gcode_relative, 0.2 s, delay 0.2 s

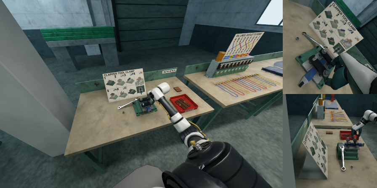R 509 -431 997, 0 -7 -100, 100 2 0, 17, tips 15 24 124, 15 69 125, 6 44 71, -10 40 62, -21 39 57. Base. Camera 63 -51 1568, 65 -41 -65, -53 -85 0

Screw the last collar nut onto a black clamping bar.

G91 G1 X16.9 Y30.7 Z13.1 A-1.2 B-0.3 C6.0 S17.0
M100 (middle) 0.1 -0.1 0.9
M100 (ring) 0.0 0.0 1.0
M100 (little) -0.3 -0.3 1.3
